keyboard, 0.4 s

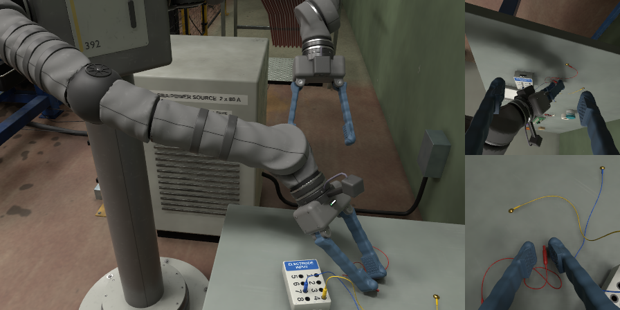R 226 532 464, 56 68 -47, -65 0 -76, 18. L 169 396 693, -1 76 -64, 100 0 -3, 101. Camera 553, 0 53 85, 100 1 0

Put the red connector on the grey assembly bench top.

R> a15 r42 w8 z15
